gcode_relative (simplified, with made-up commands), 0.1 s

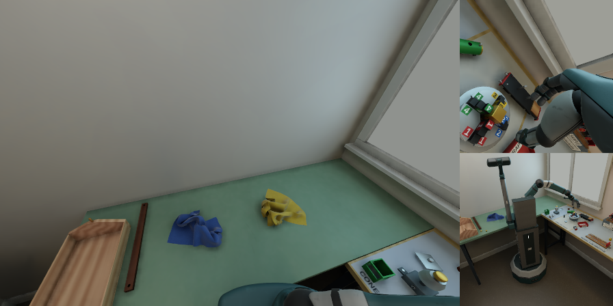R -99 -665 177, -29 -4 -96, 13 -99 1, 55, tips 15 12 124, 24 82 125, 7 82 125. Base. Camera 27 170 744, 80 -2 -61, -3 -100 0

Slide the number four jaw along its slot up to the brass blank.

M2
